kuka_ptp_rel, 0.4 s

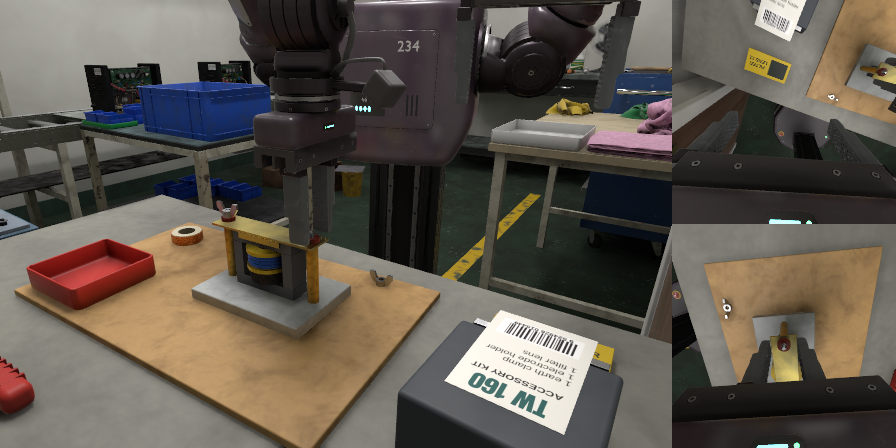R joints 131 0 -125 82 -62 45 93, 510 12 114, 0 0 -100, 98 -22 0, 32. L joints 160 28 -138 101 -78 55 142, 451 211 251, 0 0 -100, 0 -100 0, 110. Torso joints 573. Base. Camera 916 186 288, -88 -32 -36, -34 94 -1

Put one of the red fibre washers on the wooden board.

R: PTP_REL {A1 -0.37, A2 -0.25, A3 -0.20, A4 -0.35, A5 0.10, A6 -0.05, A7 -0.08}
R: GRIP(0.0)
